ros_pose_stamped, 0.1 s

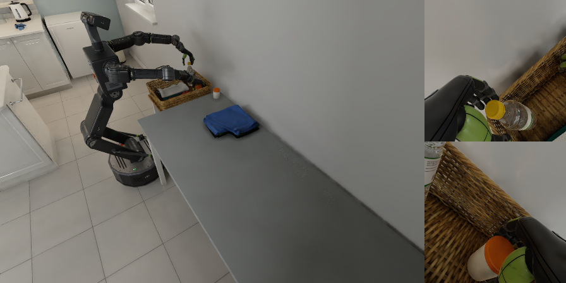R 672 -148 794, 13 -1 -99, 99 3 13, 76, tips 15 1 125, 21 92 125, 4 92 125, -12 93 122, -28 94 107. L 685 39 955, -12 0 -99, -98 17 12, 55, tips 15 -12 124, 21 -82 126, 4 -82 125, -13 -83 122, -28 -85 109. Base. Camera -156 -1628 1811, 39 60 -70, 83 -56 -2
right_pose: {position: {x: 0.6720, y: -0.1481, z: 0.7941}, orientation: {x: 0.695, y: 0.716, z: 0.041, w: 0.050}}
right_gripper: {position: 0.0763}
right_thumb: {thumb_x: 0.0154, thumb_y: 0.0008, thumb_z: 0.1246}
right_index: {index_x: 0.0206, index_y: 0.0918, index_z: 0.1254}
right_middle: {middle_x: 0.0038, middle_y: 0.0923, middle_z: 0.1253}
right_ring: {ring_x: -0.0121, ring_y: 0.0932, ring_z: 0.1219}
right_little: {little_x: -0.0279, little_y: 0.0942, little_z: 0.1074}
left_pose: {position: {x: 0.6849, y: 0.0392, z: 0.9546}, orientation: {x: 0.643, y: -0.763, z: -0.042, w: 0.046}}
left_gripper: {position: 0.0553}
left_thumb: {thumb_x: 0.0152, thumb_y: -0.0116, thumb_z: 0.1244}
left_index: {index_x: 0.0209, index_y: -0.0817, index_z: 0.1257}
left_middle: {middle_x: 0.0041, middle_y: -0.0820, middle_z: 0.1253}
left_ring: {ring_x: -0.0129, ring_y: -0.0827, ring_z: 0.1220}
left_little: {little_x: -0.0278, little_y: -0.0848, little_z: 0.1095}
base: {forward: 0.0000, left: 0.0000, turn_left: 0.000}

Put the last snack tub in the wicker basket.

right_pose: {position: {x: 0.6725, y: -0.1487, z: 0.7954}, orientation: {x: 0.695, y: 0.716, z: 0.041, w: 0.050}}
right_gripper: {position: 0.0764}
right_thumb: {thumb_x: 0.0155, thumb_y: 0.0009, thumb_z: 0.1246}
right_index: {index_x: 0.0206, index_y: 0.0920, index_z: 0.1253}
right_middle: {middle_x: 0.0039, middle_y: 0.0924, middle_z: 0.1253}
right_ring: {ring_x: -0.0121, ring_y: 0.0934, ring_z: 0.1219}
right_little: {little_x: -0.0281, little_y: 0.0941, little_z: 0.1069}
left_pose: {position: {x: 0.6850, y: 0.0390, z: 0.9559}, orientation: {x: 0.643, y: -0.763, z: -0.041, w: 0.046}}
left_gripper: {position: 0.0551}
left_thumb: {thumb_x: 0.0152, thumb_y: -0.0109, thumb_z: 0.1242}
left_index: {index_x: 0.0210, index_y: -0.0817, index_z: 0.1257}
left_middle: {middle_x: 0.0041, middle_y: -0.0817, middle_z: 0.1252}
left_ring: {ring_x: -0.0129, ring_y: -0.0829, ring_z: 0.1220}
left_little: {little_x: -0.0278, little_y: -0.0847, little_z: 0.1095}
base: {forward: 0.0001, left: 0.0000, turn_left: 0.000}
